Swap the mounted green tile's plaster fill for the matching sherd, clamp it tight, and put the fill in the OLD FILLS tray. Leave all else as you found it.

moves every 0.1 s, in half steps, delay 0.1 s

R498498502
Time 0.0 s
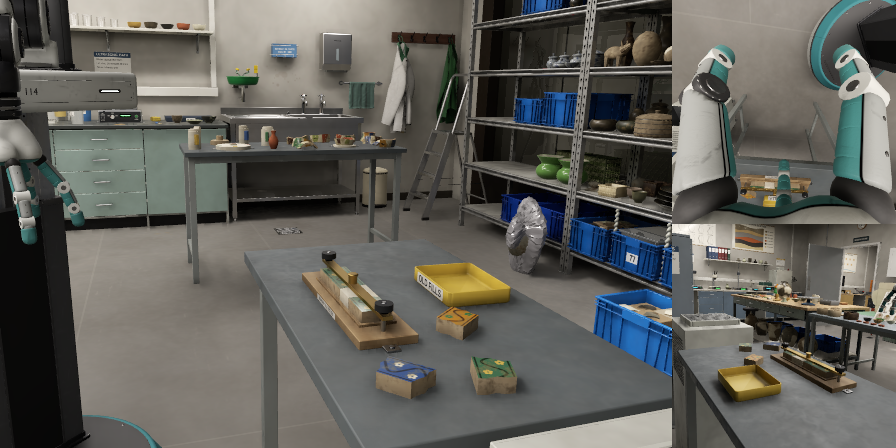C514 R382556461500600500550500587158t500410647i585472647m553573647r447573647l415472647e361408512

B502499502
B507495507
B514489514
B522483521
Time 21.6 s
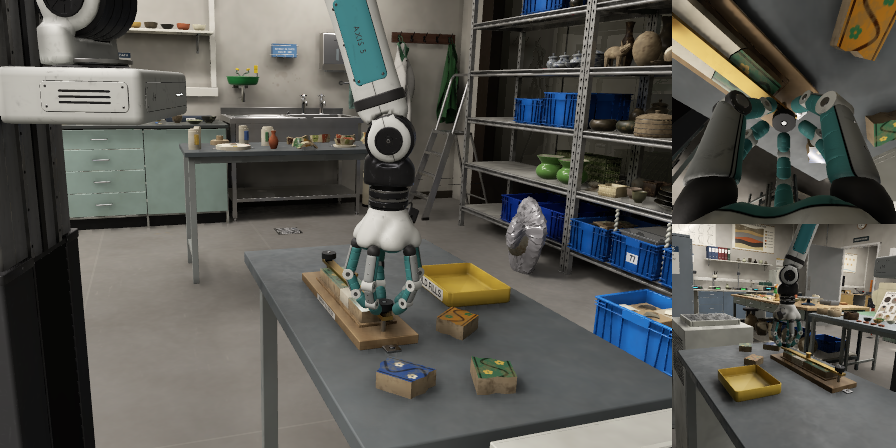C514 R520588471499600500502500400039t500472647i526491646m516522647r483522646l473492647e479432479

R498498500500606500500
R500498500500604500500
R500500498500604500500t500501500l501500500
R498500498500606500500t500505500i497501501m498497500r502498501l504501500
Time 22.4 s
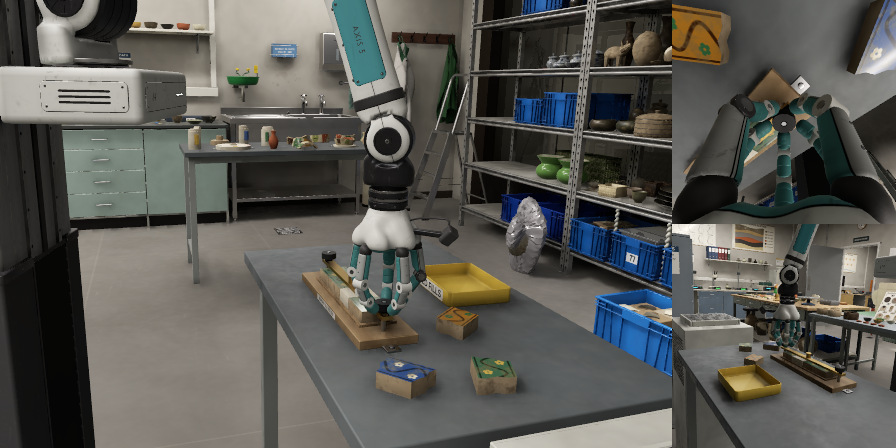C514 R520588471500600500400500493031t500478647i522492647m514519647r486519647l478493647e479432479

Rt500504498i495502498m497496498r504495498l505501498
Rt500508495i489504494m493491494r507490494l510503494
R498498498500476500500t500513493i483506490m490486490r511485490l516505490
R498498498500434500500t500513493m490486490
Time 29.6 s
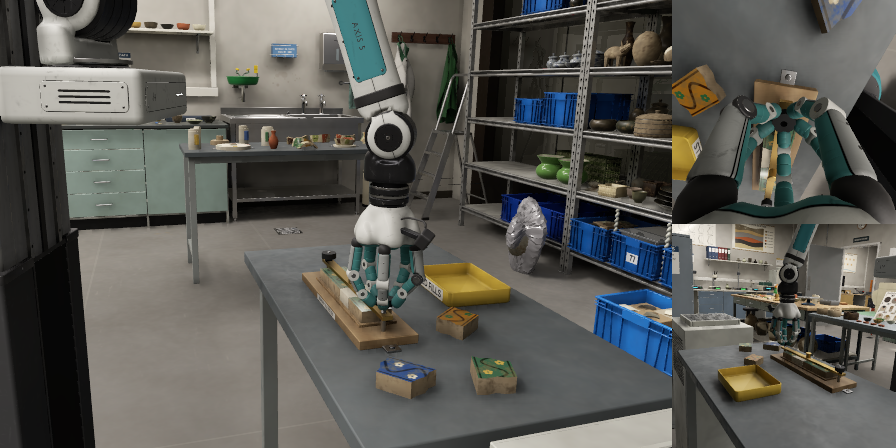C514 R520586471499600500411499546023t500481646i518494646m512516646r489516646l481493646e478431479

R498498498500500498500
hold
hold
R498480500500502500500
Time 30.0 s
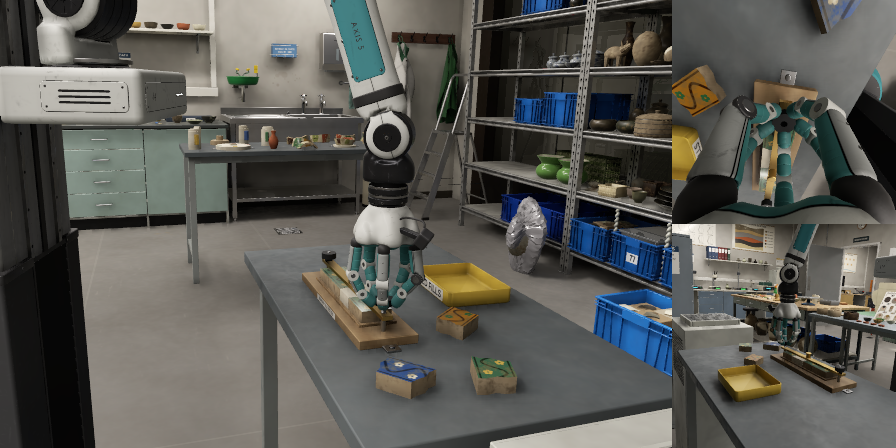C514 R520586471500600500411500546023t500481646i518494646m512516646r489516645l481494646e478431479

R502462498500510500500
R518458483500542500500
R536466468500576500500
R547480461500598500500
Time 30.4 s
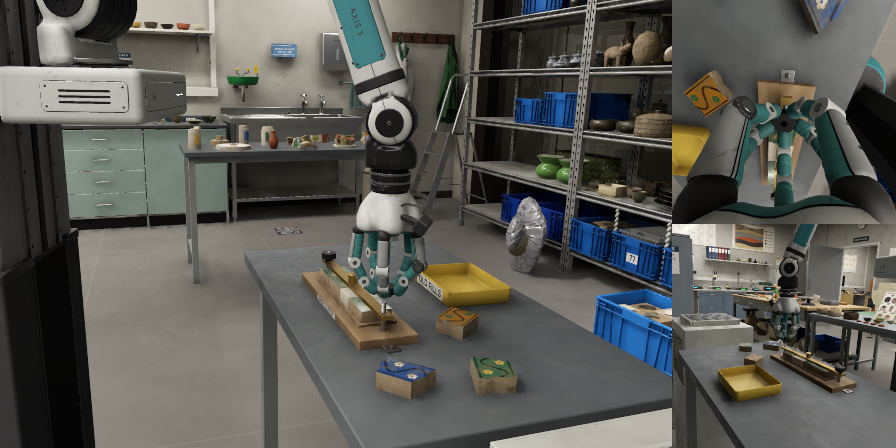C514 R522580468500600500424500564023t500481646i518494646m512516646r489516645l481494646e476427478

R550496458500606502500
R547514461500610500500
R539528466500610500500
R529544475500608500500
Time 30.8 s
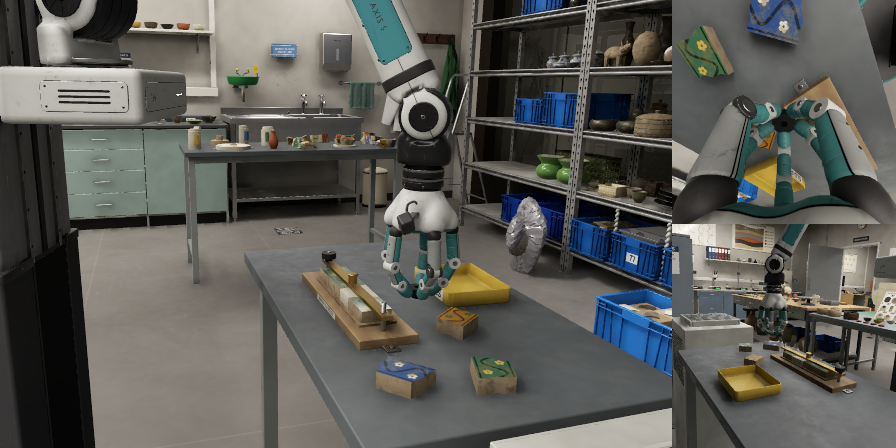C514 R532579460500600500483500598023t500481646i518494646m512516646r489516645l481494646e478432474

R520554483500606498500
R510562488498600498500
R505564493500592500500
R502554498500566500500t500511494m488487490r508489493l515507491
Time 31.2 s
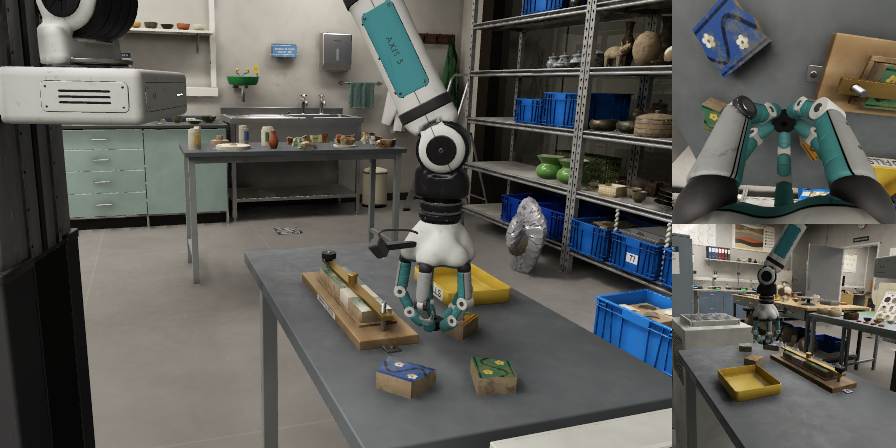C514 R537593456499600500565500576023t500481646i518494646m512516646r489516645l481494646e484447471

R500536500500536498500
R498518502500514498500
Rt500509495i487502493m491489492r507491494l513506493
Rt500503498i495501497m497495497r503496498l505502497
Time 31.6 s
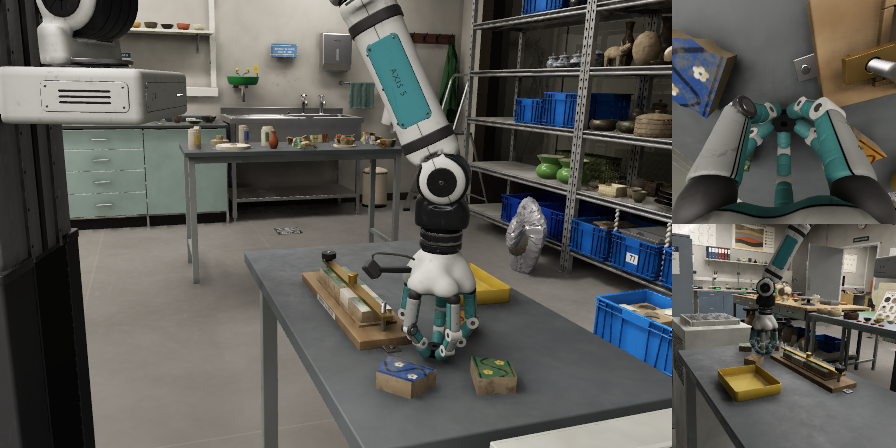C514 R538600456500600500581500558023t500481646i518494646m512516646r488516645l481494646e485451471

Rt500499500i501500500m501500500r500501500l499500500
hold
R498498498t500499500m500501500r499501500l499500500
Ri500499500
Rt500497500i502499500m501502500r498502500l498499500
Rt500493500i507497500m504506500r496505500l493498500
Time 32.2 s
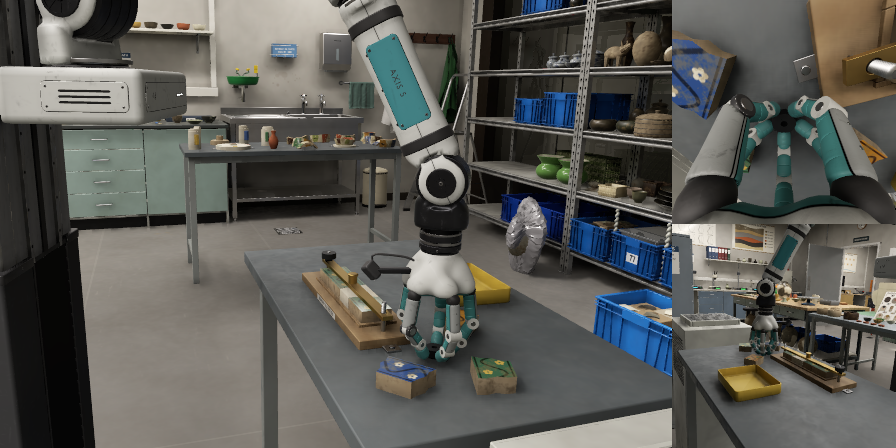C514 R537600456500600500581500558028t500478646i520494646m513518647r487518646l479493646e485451471

Rt500493500i508497500r496506500l492498500
Rl494498500
Rt500497501r498503501
Rm501501500
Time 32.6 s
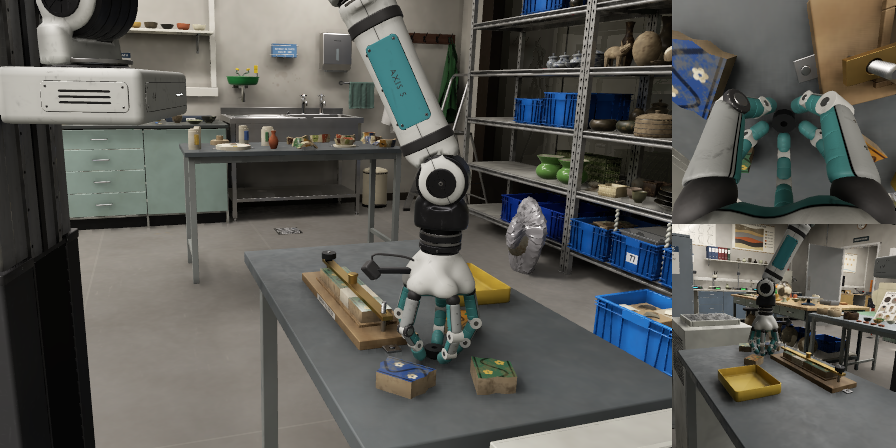C514 R537600456500600500581500558041t500472646i527491646m517523647r484523646l472491646e485451471

R498498500
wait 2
R498478500500510500500
R498456502500524500500
R494430511500542500500
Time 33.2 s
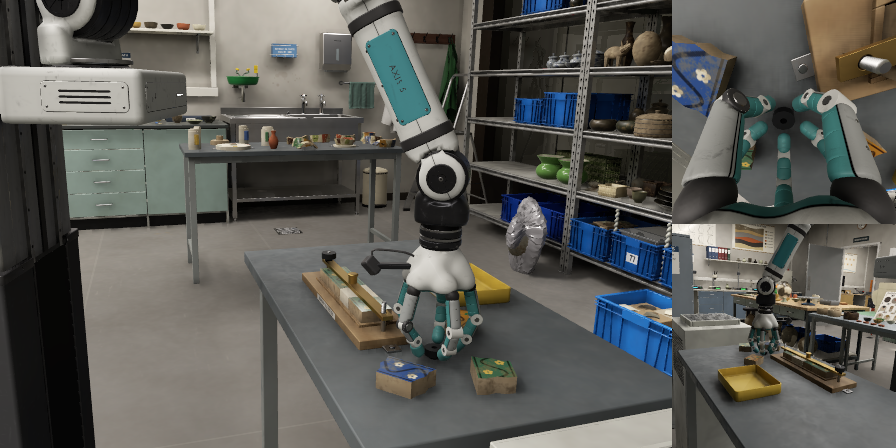C514 R538597456500600500584500554044t500470647i528491646m517524647r483524647l471491646e485450471

R486416524500560500500
R475422550500574500500
R463442574500584500500
R458464583500586500500
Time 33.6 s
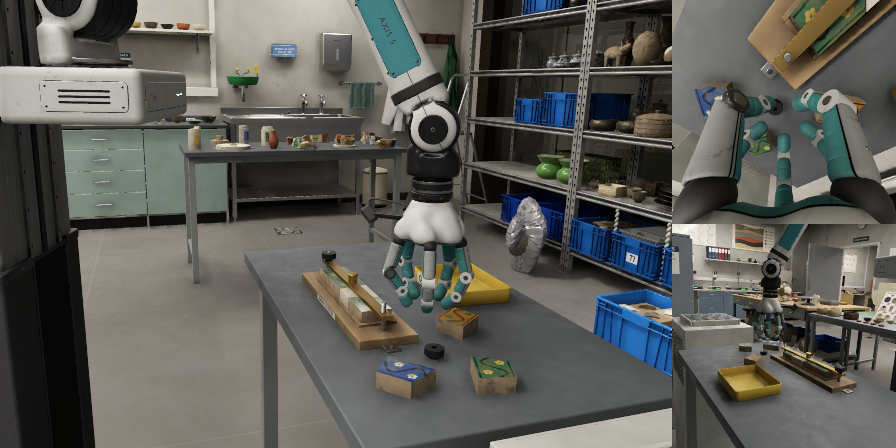C514 R533580467501600500600499500044t500470647i528491646m517524647r483524647l471491646e479431478

R458482583502584500500
R460492581502584502500
R460496581502586502500
R459498579500586500500
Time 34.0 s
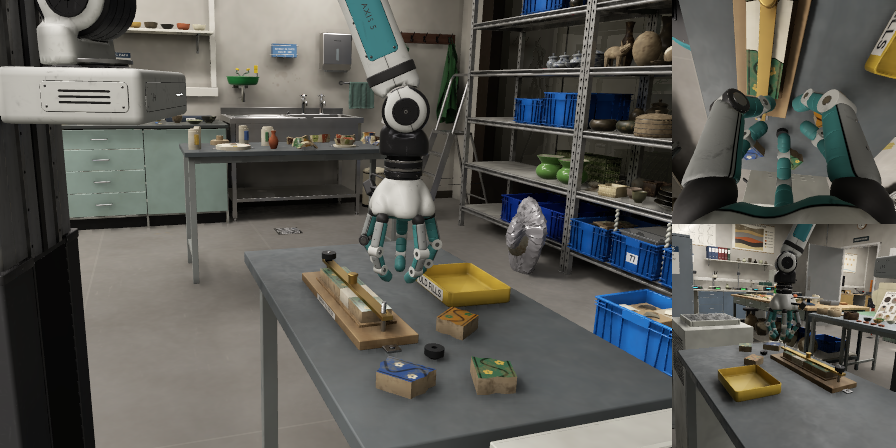C514 R524578485500600500581500441044t500470647i528491646m517524647r483524647l471491646e476425488

R459500577500584500500
R461498577502584500500
R461498577502584500500
R459498577500584500500
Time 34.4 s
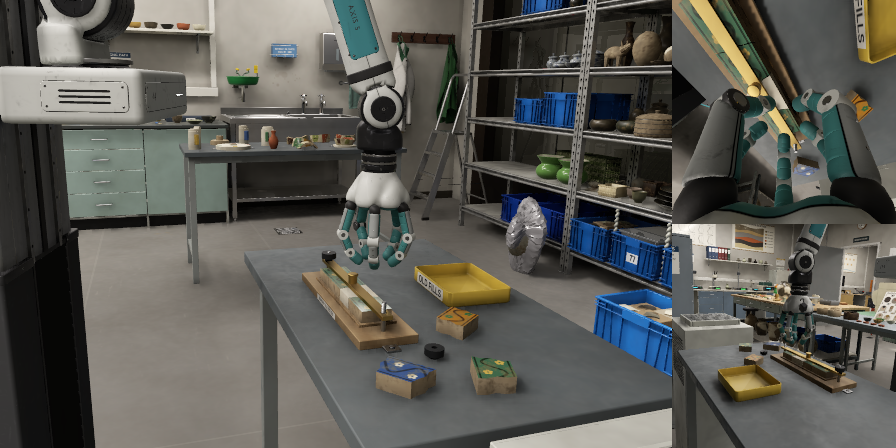C514 R517578500500600500537500407044t500470647i528491646m517524647r483524647l471491646e475423496

R461498579500582500500
R460498581502582500500
R458498583502580500500
R456498586502580500500
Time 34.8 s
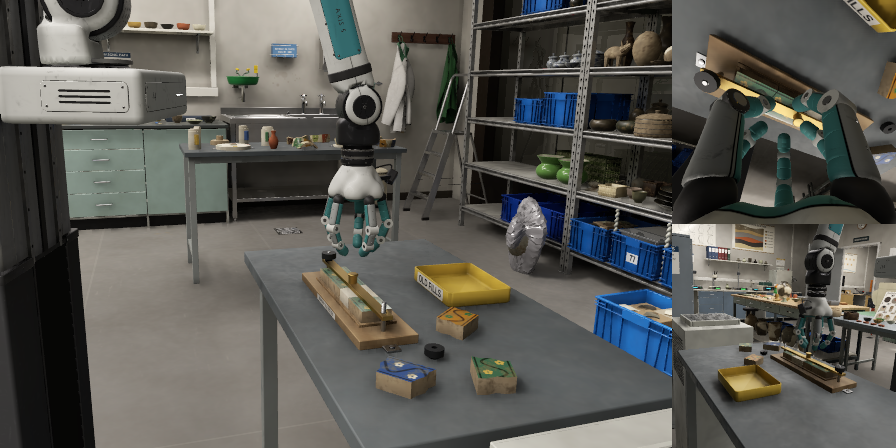C514 R509578518500600499476500403044t500470647i528491646m517524647r483524647l471491646e472421508

R456502586502576500500
R456504586500568500500
R464510568500552500500
R476514544502534500500
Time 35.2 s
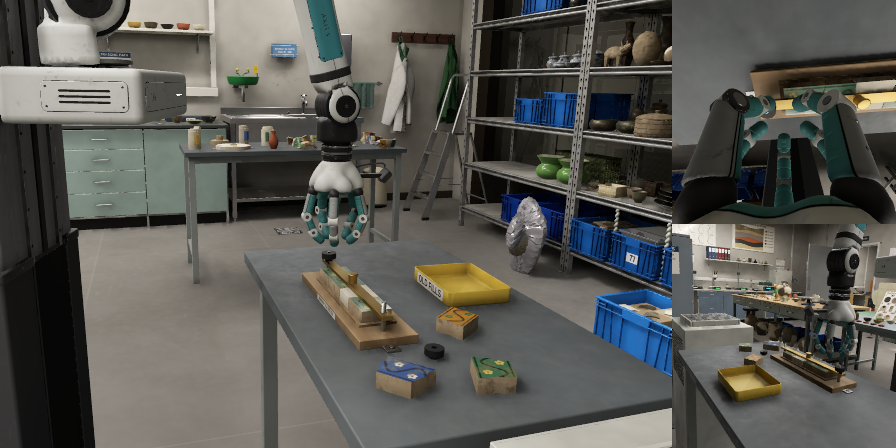C514 R500579537500600499431499428044t500470647i528491646m517524647r483524647l471491646e467420521

R487512520502518502500
hold
hold
hold
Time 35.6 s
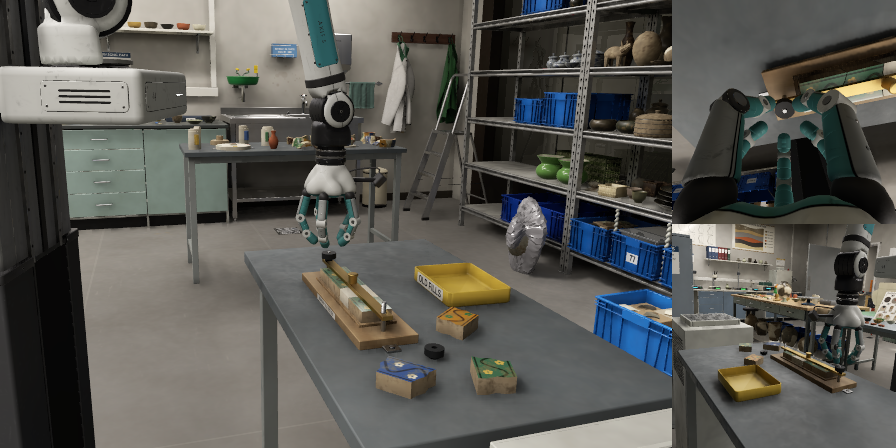C514 R498581541499600500423499437044t500470647i528491646m517524647r483524647l471491646e467422526

hold
R500514498502500498500
R499528496
R497534496
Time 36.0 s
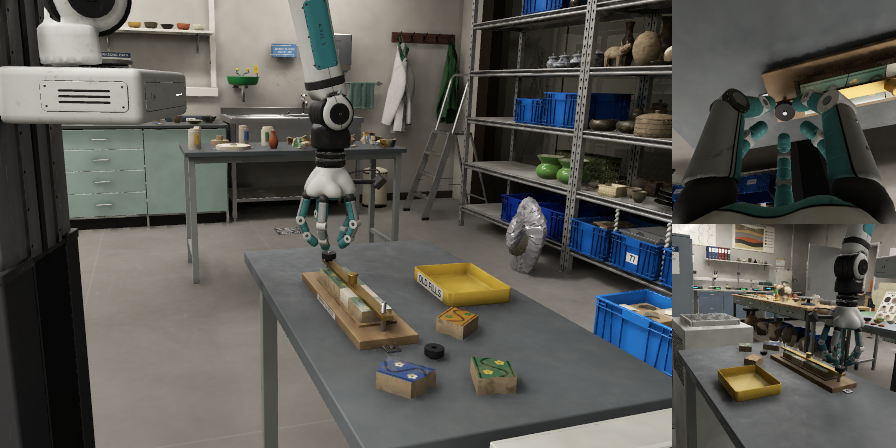C514 R498583541500600500423500437044t500470647i528491646m517524647r483524647l471491646e467423526

R498528498
R498516498
R498504498
hold
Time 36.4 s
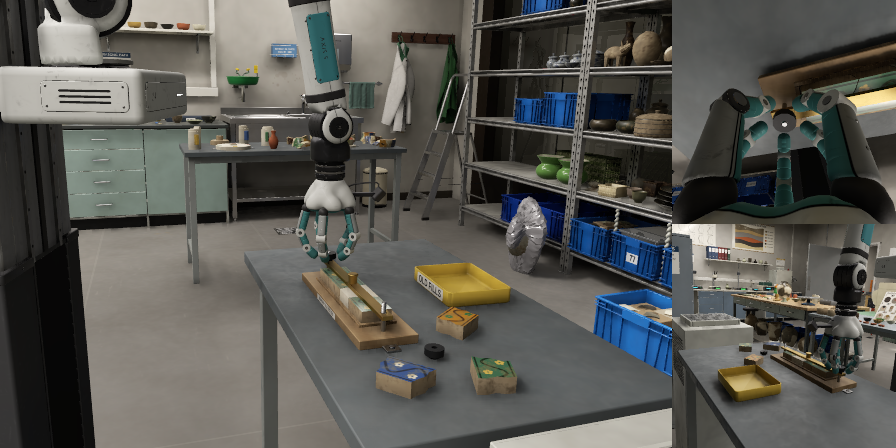C514 R498588541500600500423500437044t500470647i528491646m517524647r483524647l471491646e470428527

Rt500503500m499499500r501498500
Rt500506500i496501501m497496500r503495500l504501501
Rt500509500i493503501m495493500r505493500l507502501
Rt500506500i490504500m494491500r503496500l510503500
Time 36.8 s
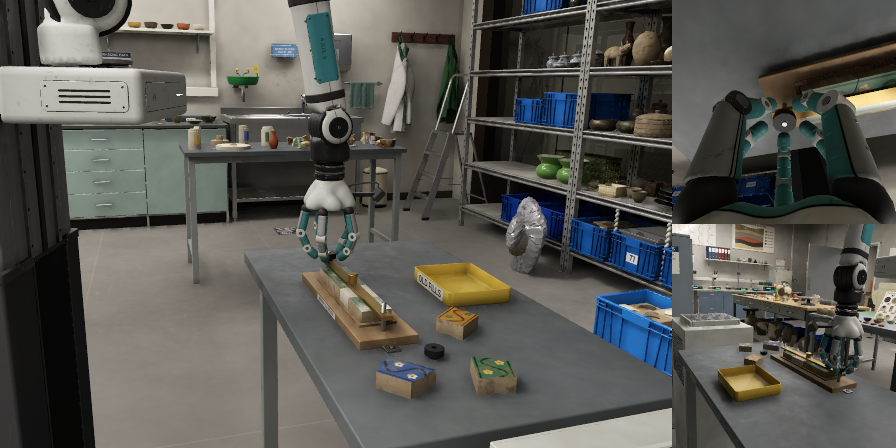C514 R498588541500600500423500437035t500475647i526491647m515521647r485521647l474491647e470428527

Rt500506500i494502500m497496500r504495500l505502500
Rt500504500i494502500m497496500r503496500l506502500
Rt500503498i496501498m498497498r503497498l503501498
Rt500506496i491503495m494492495r505493495l508503495
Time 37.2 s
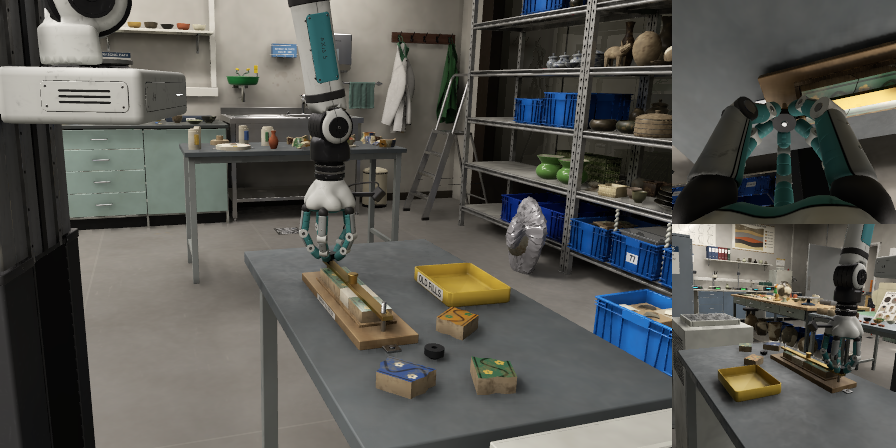C514 R498588541500600500423501437026t500480647i521494648m513517647r488517648l480493647e470428527

Rt500508495i488504493m493489493r507491493l511504493
Ri488504493m493490493
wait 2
R500496498500458500500
R500496498500416500500
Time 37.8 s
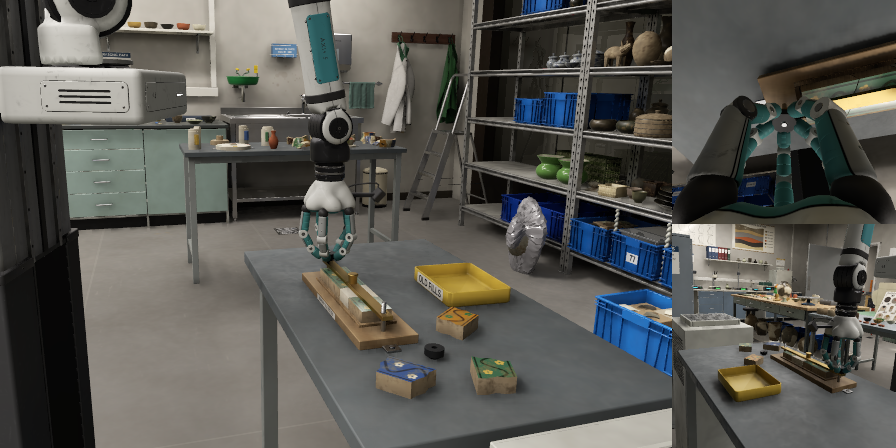C514 R498589541500600500425500434023t500481646i520494646m512516646r488516646l481494646e471428527

R500496498500400500500t500508496i487503493m493489494r508491494l511503494
R498496498500400500500t500509495i486503492m492488493r509490493l513504493
R498496498500400500500t500511494i484504491m491486491r510488492l515505492
R500496498502400500500i483504490r511488491l516505491
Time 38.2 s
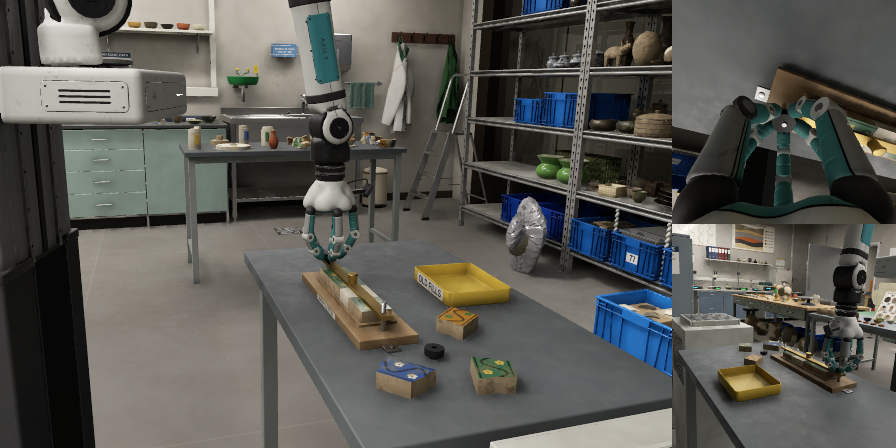C514 R498589541500600500480500402023t500481646i519494646m511516646r488516646l481494646e471429527

R500496498502398500500
R500496498500396500500
R500496498500394500500
R500494498500396500500
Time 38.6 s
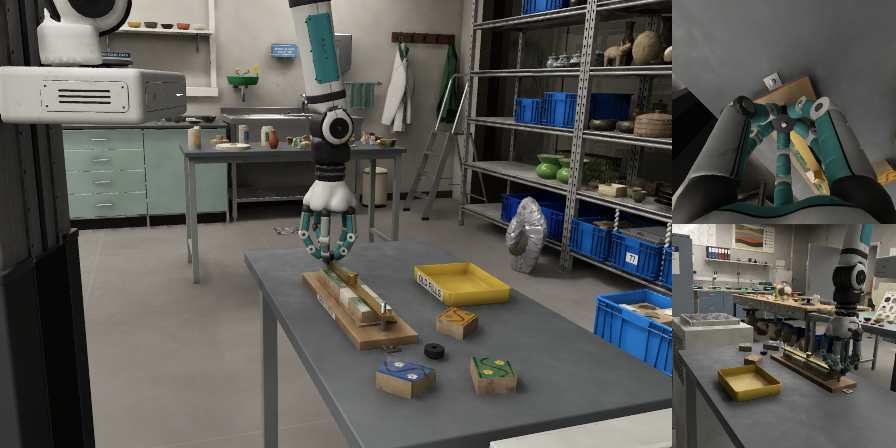C514 R498589541499600500554501416023t500481646i519494646m511516646r488515646l481494646e471429527

R500494498500396500500
R500496498502394500500
R500496498502394500500
R500494498500394500500
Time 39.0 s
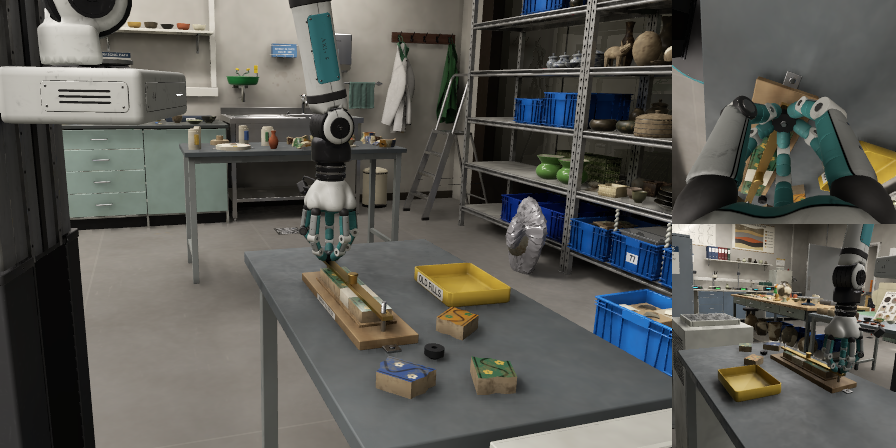C514 R498589541499600500599501489023t500481646i519494646m512516646r488515645l481494646e471429527

R500494498500394500500
R498496498500396500500
R498496498500396500500
R498494498500394500500
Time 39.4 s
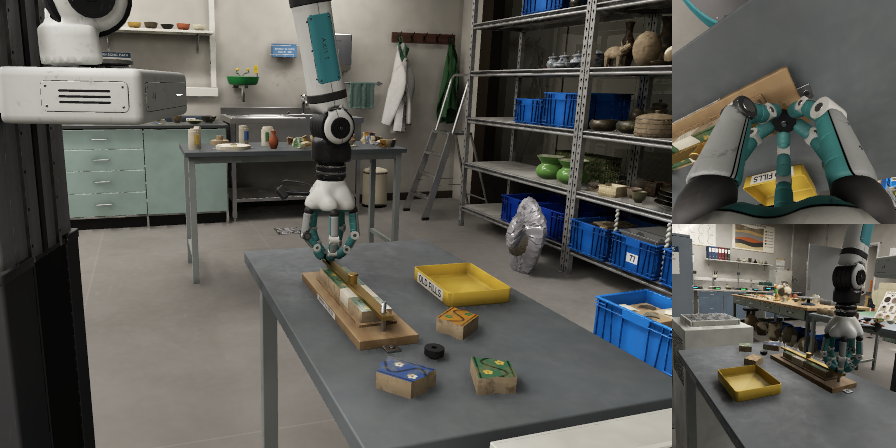C514 R498589541499600500584501555023t500481646i519494646m512516646r488515645l481494646e471429528

R500494498502394500500
R500496498502394500500
R498494498500396500500
R498494498500396498500
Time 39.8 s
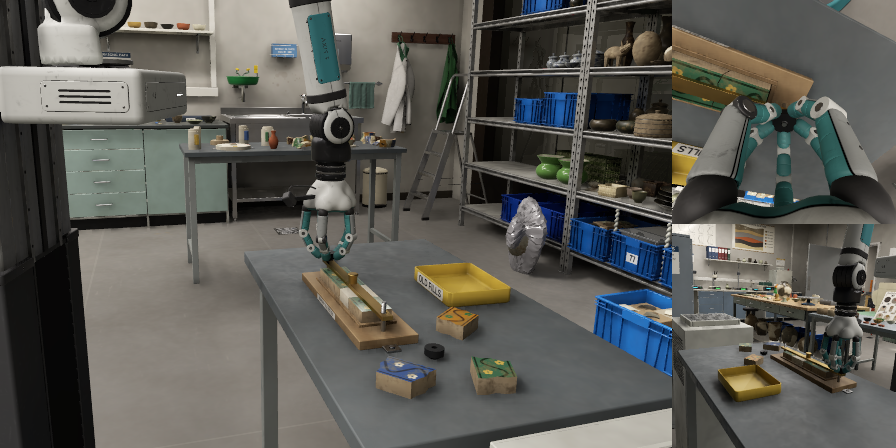C514 R498589541499600500519500598023t500481646i519494646m512516646r488515645l481494646e471429527

R498496498500394500500
R498494498500394500500
R498494498500394500500i483503491m490487491r511489492l515504492
R498496498500396500500
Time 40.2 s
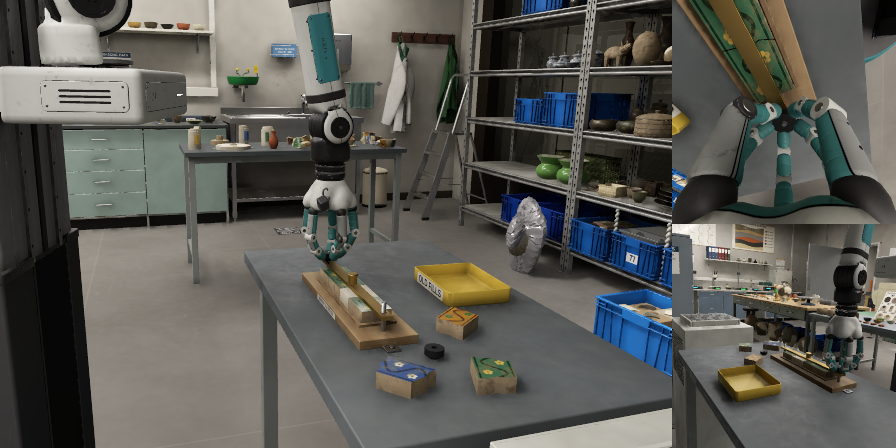C514 R498588541500600499444501583023t500481646i519494646m512516646r488516645l481494646e470428528

R498494498500398500500
R500494498500400500500t500507497i489502495m494492495r507493496l510502495
R500496498502400500500t500501499i498501499m499498499r501499499l502501499
R498496498502408500500t500499500i501500500m501500500r499500500l499500500
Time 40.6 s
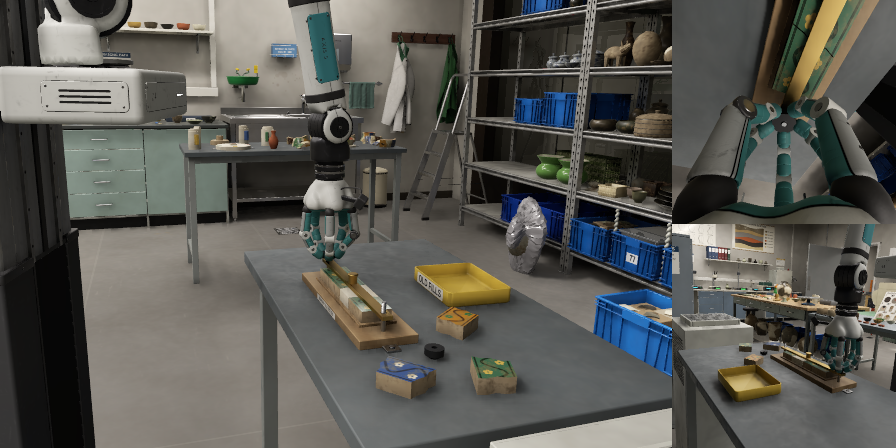C514 R498588541500600499402501520023t500481646i519494646m512516646r488516646l481494646e470428528

R498496498500444500500
Rt500499500m500500499r500501500l499500500
Ri500499499m500501499r500501499
Rt500496499i503498499m502503499r499504499l496499499
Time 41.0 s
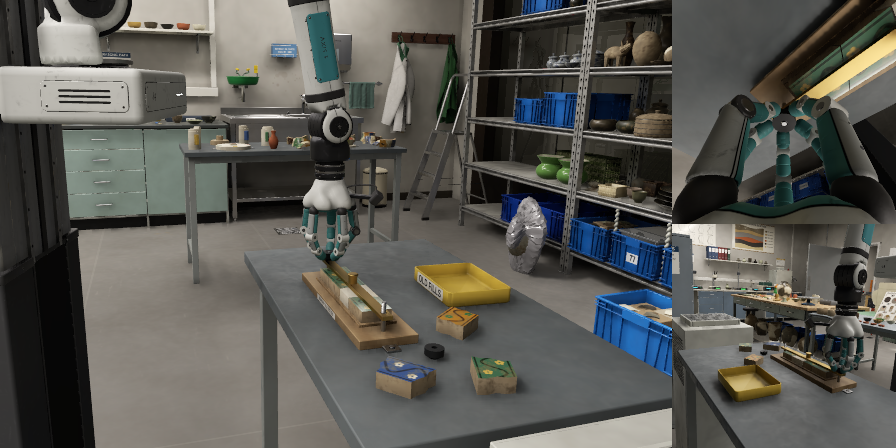C514 R498588541500600500403500477027t500479646i522494647m513517646r486517646l479493646e470428528

Rt500494500i505497499m504505500r497505500l495498500
R500498498500506500500
R498498498500542500500i503499501m502503501r498503501l497499501
R498498498500580500500
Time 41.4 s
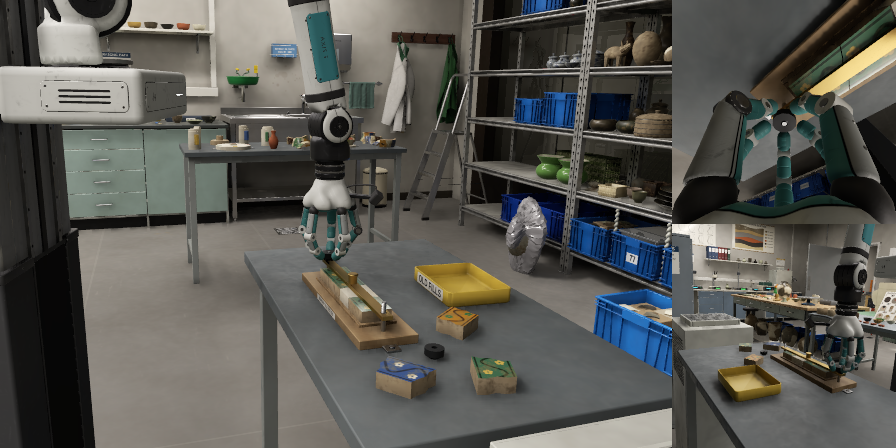C514 R498588541500600500402500479036t500474646i525492645m516521646r485521646l475492646e470428528

R498498498500596500500
R500498498500600500500t500499500
R498498498500602500500l499500500
R498498498500604500500
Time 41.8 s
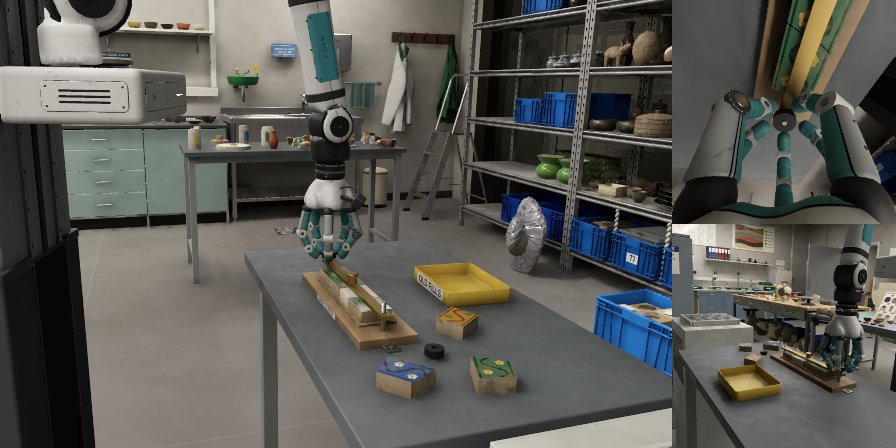C514 R498588541500600500410500544039t500473646i527491647m516523646r484522646l474491646e470428528

R498498498500604498500
R500498498500604498500
R498498498500606500500
R498498498500606500500
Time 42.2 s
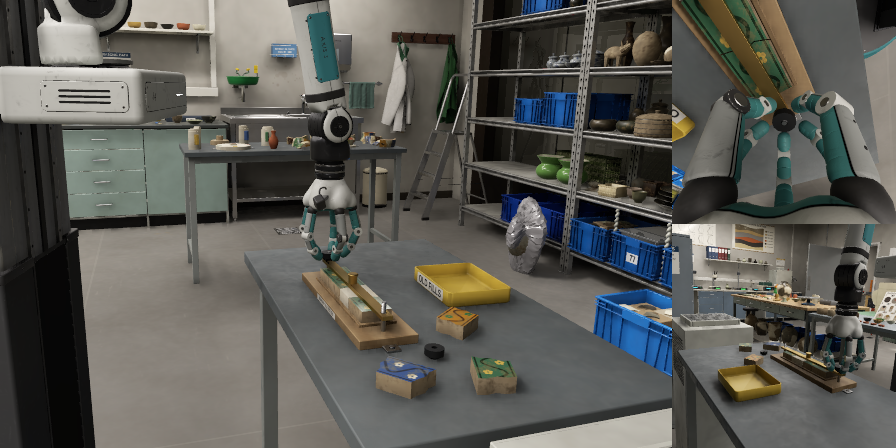C514 R498588541500600499467501594039t500472646i526491647m516523646r484522646l473491646e470428528

R497500496500606500500
R500500498502606500500
R500498498502604500500
R498496498500604500500
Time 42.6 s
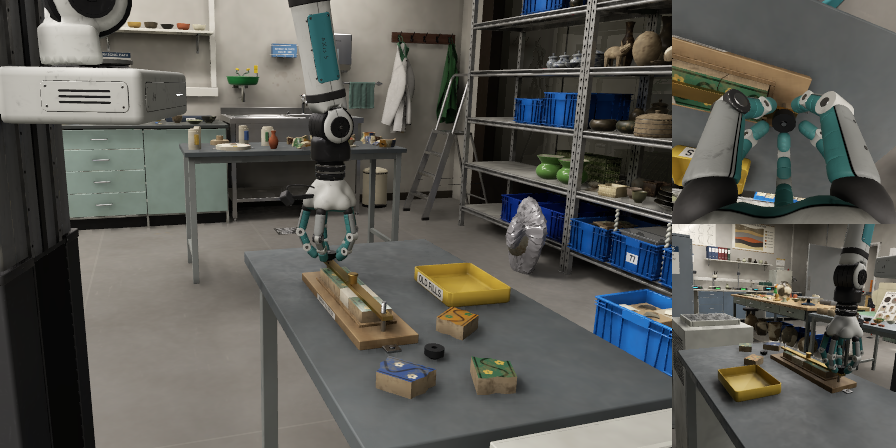C514 R498588541500600500553500585039t500472646i526491647m516523646r484522646l473491646e470428527

R498498498500606500500
R498498498500606500500
R500498498500604500500
R500498498500604500500
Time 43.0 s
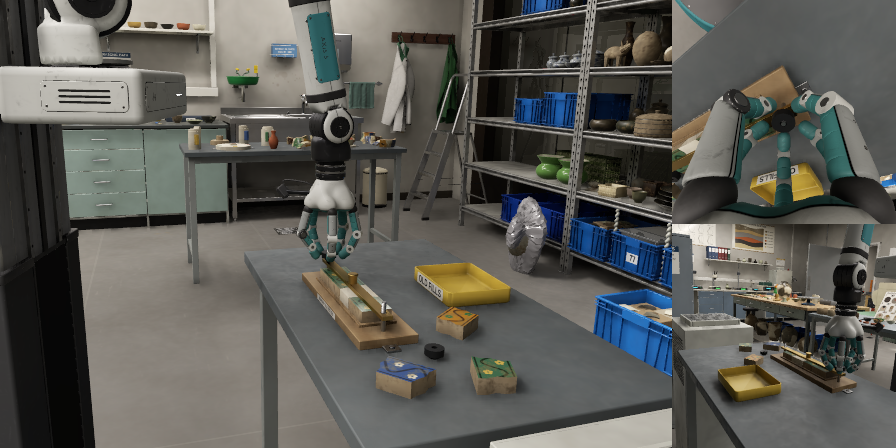C514 R498588541499600500598501522039t500472646i526491647m516523646r484522646l473491646e470428527

R497500496500606500500
R497498496502606500500
R498498498502604500500
R498498498500604500500
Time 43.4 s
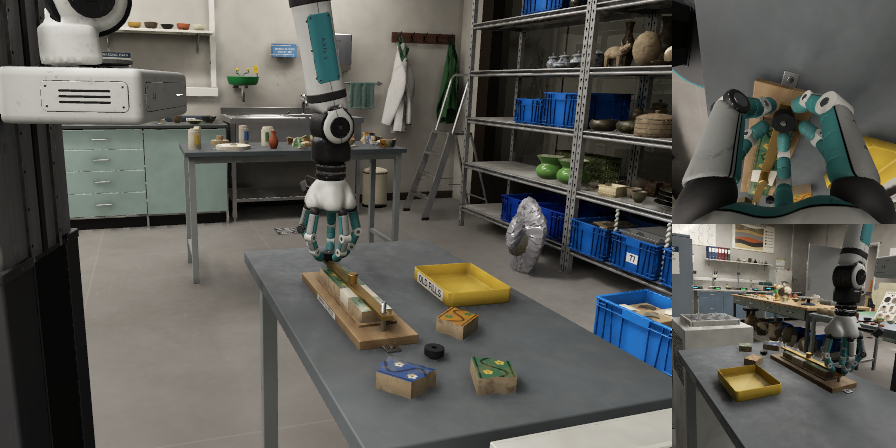C514 R498588541499600501584501445039t500472646i526491647m516523646r484522646l473491646e471428527

R498498498500604500500
R500498498500604500500
R500498498500602500500
R498498498500600500500
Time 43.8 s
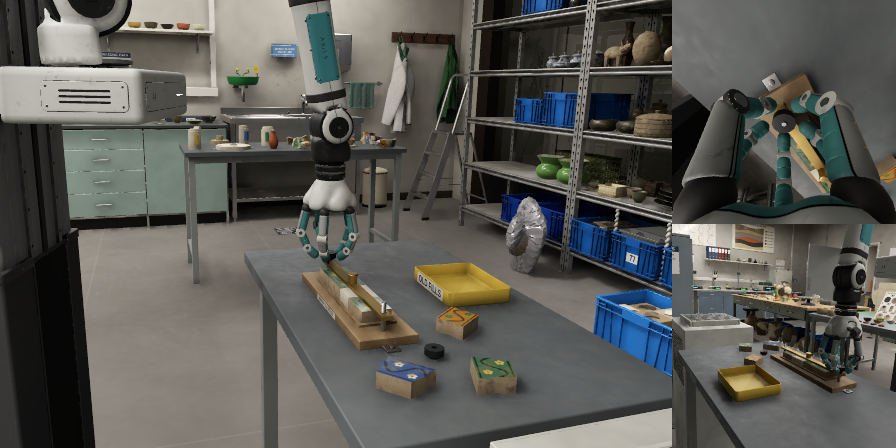C514 R498588541500600501521501402039t500472646i526491647m516523646r484522646l473491646e471428527

R498498498500600500500
R498498498500600498500t500502500i497501500m499498500r501498500l502501500
R498498498500600498500t500505500i494502500m497495500r503496500l505502500
R498498498500592500500t500509500i495502500m495493500l508503500
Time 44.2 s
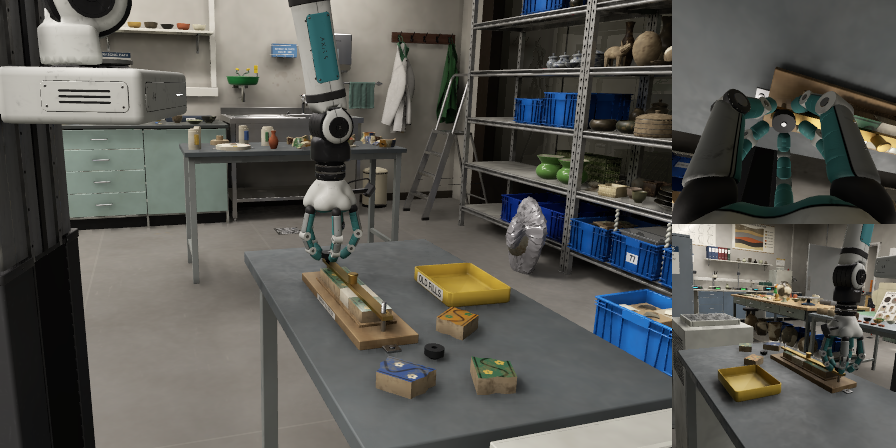C514 R498588541500600500457501410039t500472646i526491647m516522646r484522646l474492646e470428527

R498498498500556500500t500504500i495502500m497496500r503497500l504501500
Rt500504500i495502500m497496500r503496500l505501500
Rt500499500m500500499l504501500
Rt500502500i497501499m497497499r501498499l503501499
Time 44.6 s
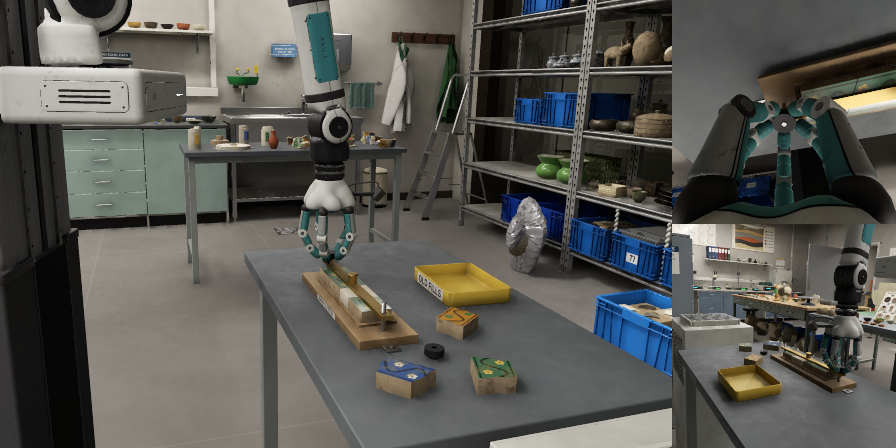C514 R498588541501600500422501437027t500479647i520494647m513518647r487517647l480493647e470428528

R500500498500490500500t500506497i492502495m494492495r504494496l508503496
R500500498500454500500t500509495i488504492m491488493r507490493l512504492
R498498498500418500500t500508496l512504493
R498498498500402500500i488503494r508491494l512505493
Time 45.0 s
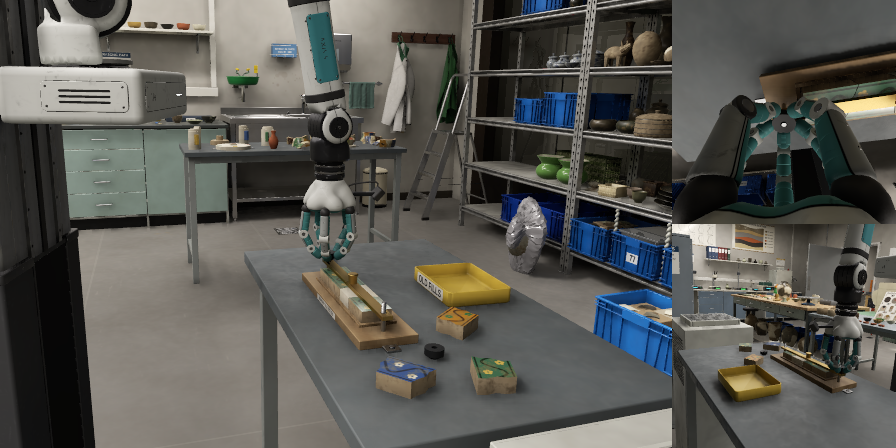C514 R498588541501600500433500426025t500480646i519495646m512517646r488516646l481493646e470428528

R498496498500400500500t500509496i486503493m491487492r509489493l514506492
R500496498500400500500t500510495i484504492m490485491r510488492l515507491
R500498498500400500500i484504491m489485490
R500496498502398500500
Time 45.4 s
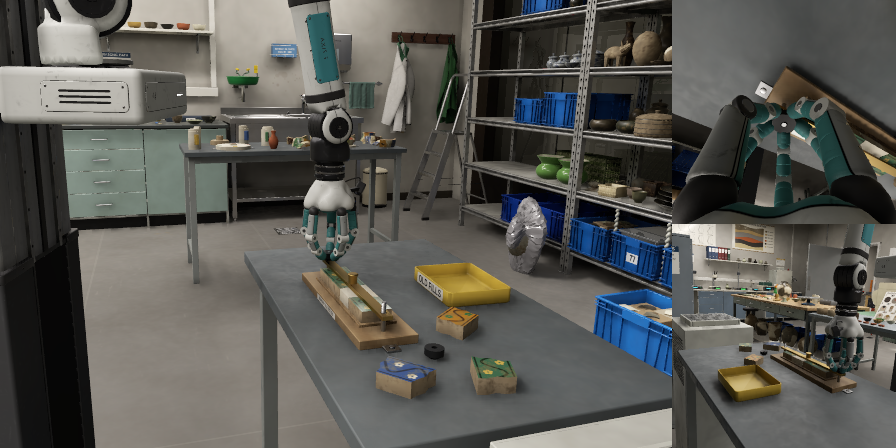C514 R498588541500600500501500400024t500480646i518495646m512516646r488516645l481493646e470428527

R498496498500396500500
R498496498500394500500
R500496498500394500500
R500496498500394500500
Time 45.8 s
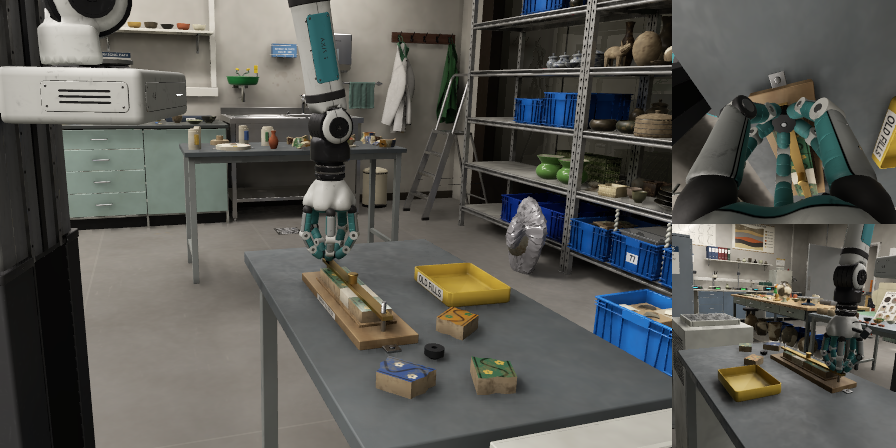C514 R498588541500600500571500429024t500480646i518495646m512516646r488516645l481493646e470428527

R500496498500394500500t500511494i484503491l515509490
R500496498500396500500
R500496498500396500500
R500496498500394500500
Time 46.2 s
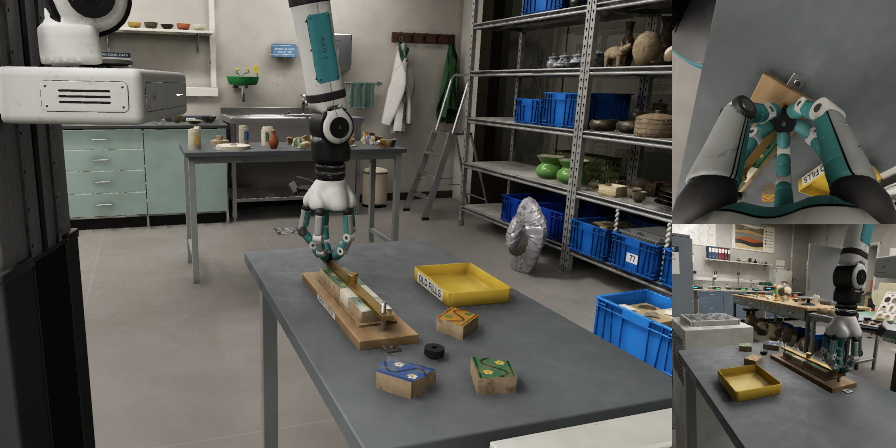C514 R498588541500600500599500510024t500480646i518494646m512516646r488516645l481493646e471428527

R500496498500394500500
R500496498500394500500
R500496498500394500500
R500496498500394500500
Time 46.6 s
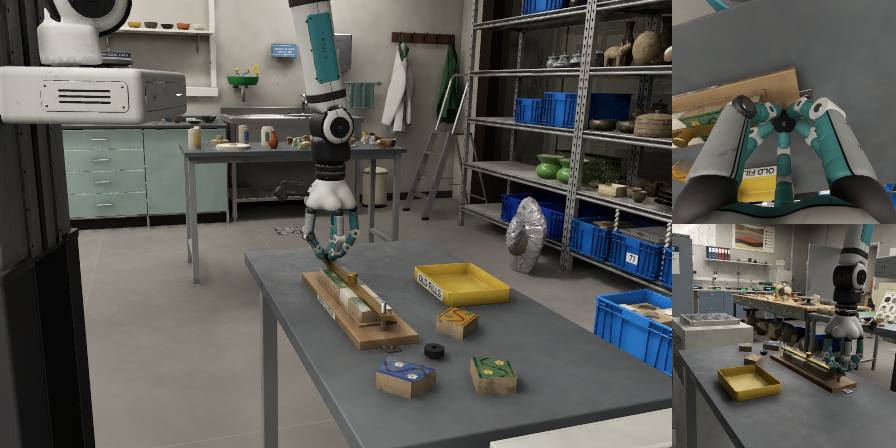C514 R498588541499600500570501572024t500480646i518494646m512516646r488516645l481494646e471428527

R500496498500394500500
R500496500500396500500
R500496500500396498500
R500496498500394498500
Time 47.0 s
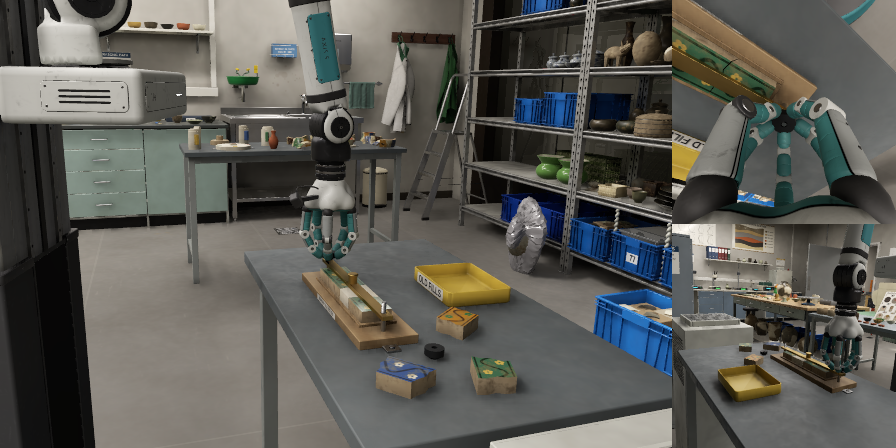C514 R498588541499600499498501600024t500481646i518494646m512516646r488516645l481494646e470428528

R500496498500394500500m489485489l514508491
R500496498500394500500
R498496498500396500500
R498496500500398500500
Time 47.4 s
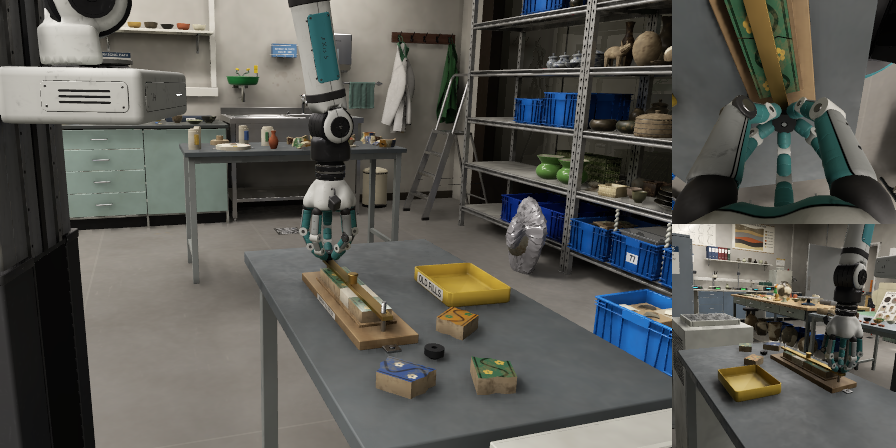C514 R498588541500600499421501561024t500481645i518494646m513516646r488516645l481494646e470428528

R498496498502400500500t500506497i491502496m493491495r506493496l508505496
R498496498502400500500t500501500i499500500m499499500r501499500l501501500
R498496498500412500500t500499500i501500500m500501500r500501500l499500500
R498498498500448500500r500501500
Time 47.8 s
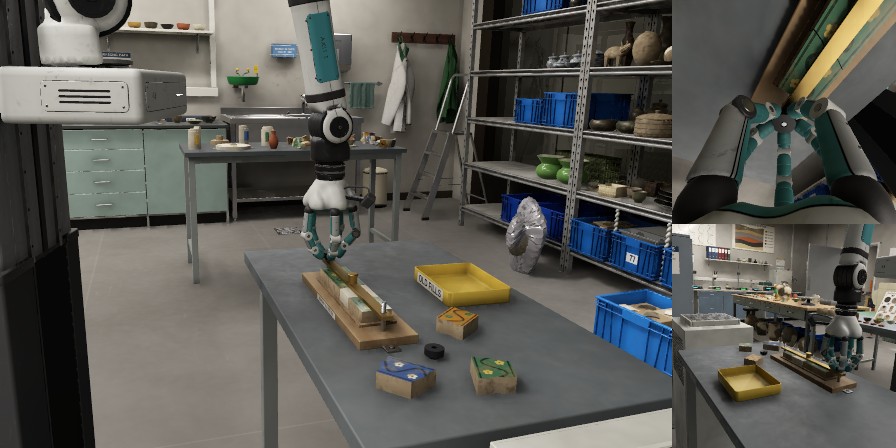C514 R498588541500600500400500499025t500480646i519494646m513517646r488516646l481494646e470428527

Rt500499499i500500499m500500499r500501499l499500499
Ri500499499m501500499r499501499
Rt500495500i504498500m503503500r497504500l496499500
Rt500495501i507497500m504505500r497504500l494499500
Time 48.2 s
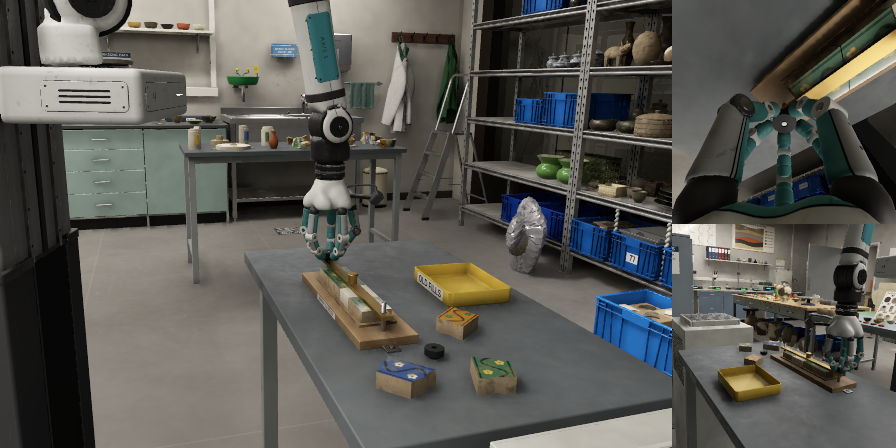C514 R498588541500600500403500477028t500478645i521494646m513518646r487518646l479493646e470428527

R498498498500520500500t500495501m503504501r497504501
R498498498500558500500i503498501l497499501
R500498498500588498500
R500498498500600498500
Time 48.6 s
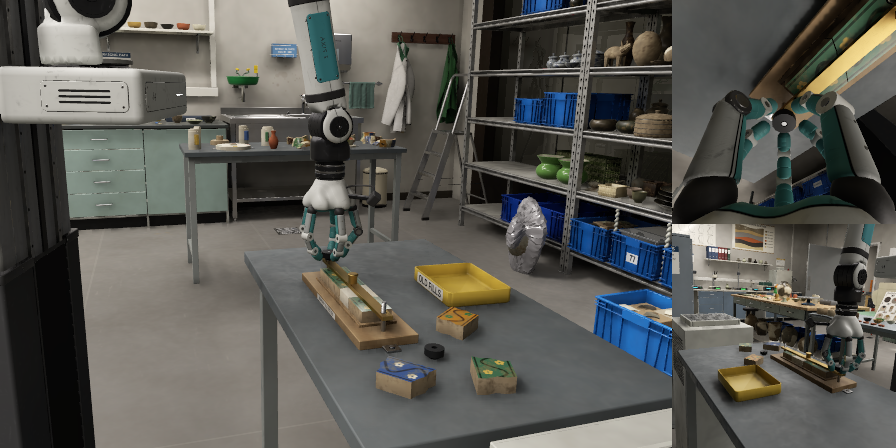C514 R498588541500600500400500505039t500473646i527491647m517522647r484522646l474492646e470428528

R498498498500600500500t500499500m499500500
R498498498500602500500
R498498498500604500500
R498498498500606500500
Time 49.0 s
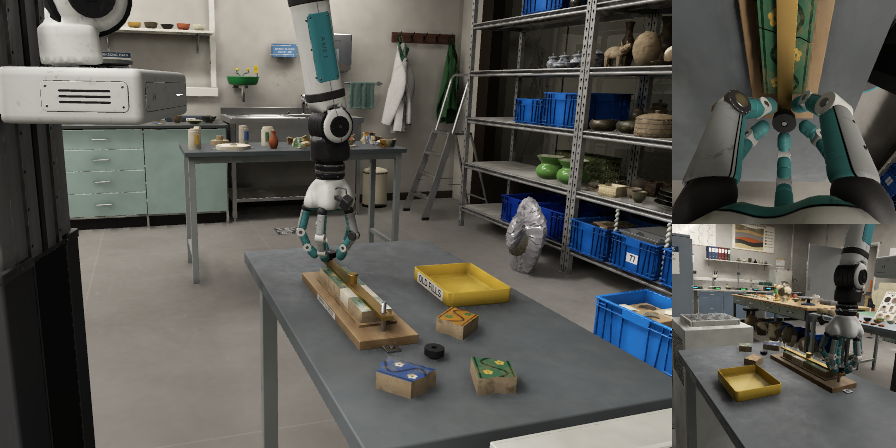C514 R498588541500600499425501566039t500472646i526491647m517523647r484522646l474491647e470428528

R500498498500606500500
R500498498500604500500
R498498498500604500500
R498498498500606500500
